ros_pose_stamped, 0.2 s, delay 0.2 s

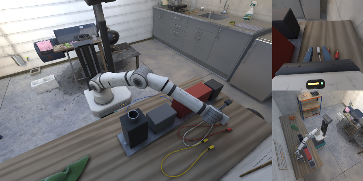R 675 528 964, -6 78 -62, 100 7 0, 32. Base. Camera 817 -99 1596, -64 34 -69, 50 86 -4
pose: {position: {x: 0.6750, y: 0.5283, z: 0.9637}, orientation: {x: -0.612, y: -0.660, z: -0.296, w: 0.320}}
gripper: {position: 0.0321}
base: {forward: 0.0000, left: 0.0000, turn_left: 0.000}

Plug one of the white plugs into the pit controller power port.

pose: {position: {x: 0.6770, y: 0.5471, z: 0.9221}, orientation: {x: -0.606, y: -0.665, z: -0.294, w: 0.323}}
